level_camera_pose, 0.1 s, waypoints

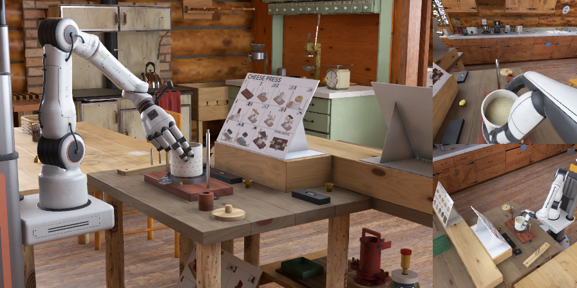R -109 433 2184, 56 83 8, 15 0 -99, 102, tips 22 3 177, 33 126 178, 8 126 178, -14 61 79, -31 60 72. Base. Camera 567, 0 18 98, 100 0 0
R473608796556583508515500401102t500500500i500500500m500500500r500500500l500500500 B500500500

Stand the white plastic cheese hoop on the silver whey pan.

R473609796554583508515500401087t503531499i499485500m501484498l501500500
